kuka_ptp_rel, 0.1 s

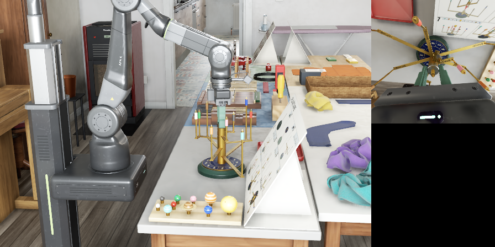R joints 3 20 93 0 67 167, 471 -88 947, 0 0 -100, 17 -98 0, 29. Torso joints 354. Camera 566 -1751 1435, -12 95 -28, 99 12 -2

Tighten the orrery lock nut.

GRIP(43.6)
